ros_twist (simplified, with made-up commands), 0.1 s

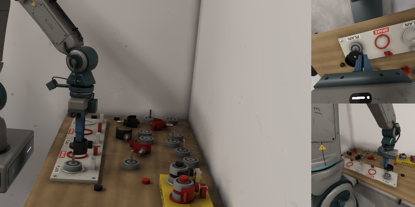R 373 -111 102, 1 0 -100, 10 100 0, 4. Camera 534 -1404 543, 4 97 -24, 100 -2 8

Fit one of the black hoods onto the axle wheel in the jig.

twist: {linear: {x: -0.009, y: -0.003, z: -0.034}, angular: {x: 0.05, y: 0.03, z: -0.04}}
gripper: {position: 0.000}
